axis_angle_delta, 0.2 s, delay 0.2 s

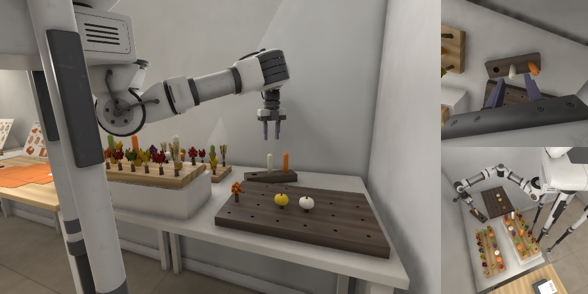R 844 15 194, -1 1 -100, 81 -59 -1, 40. Base. Camera 49 -531 382, 65 72 -23, 73 -68 -5

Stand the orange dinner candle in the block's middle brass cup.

position: 3.3 -5.4 -3.0; rotation: -0.71 -0.70 -0.12 0.3
